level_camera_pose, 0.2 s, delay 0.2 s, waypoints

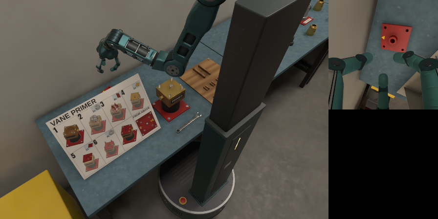R -307 762 874, -29 96 3, 46 17 -87, 42, tips 0 -29 152, 25 14 152, -25 15 152. Base. Camera 950, -2 78 62, 100 2 0
R423691469471596503546517413042t500500500i500500500m500500500 B500500500

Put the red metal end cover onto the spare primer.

R420702466481598499558511420042i500500501
